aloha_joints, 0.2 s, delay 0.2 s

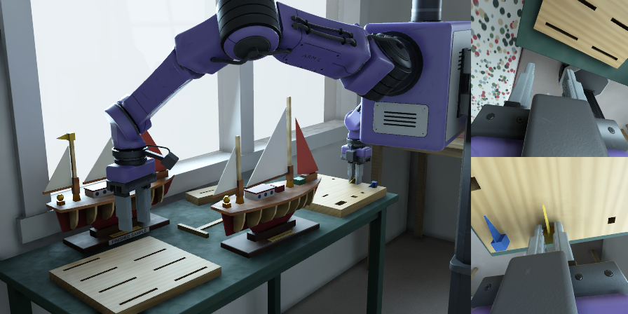R joints 99 67 26 74 -51 -44 -78, 408 -565 41, 0 0 -100, 99 -16 0, 15. L joints 136 62 13 92 -49 -67 30, 477 480 212, 0 0 -100, 4 -100 0, 45. Torso joints 833. Base. Camera -268 1235 598, 53 -81 -24, -84 -55 -2
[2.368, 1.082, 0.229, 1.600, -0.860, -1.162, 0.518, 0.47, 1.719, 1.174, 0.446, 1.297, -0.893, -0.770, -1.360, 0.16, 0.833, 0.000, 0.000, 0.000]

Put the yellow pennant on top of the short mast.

[2.371, 1.084, 0.227, 1.602, -0.862, -1.162, 0.518, 0.47, 1.850, 1.221, 0.390, 1.366, -0.954, -0.829, -1.295, 0.00, 0.833, 0.000, 0.000, 0.000]
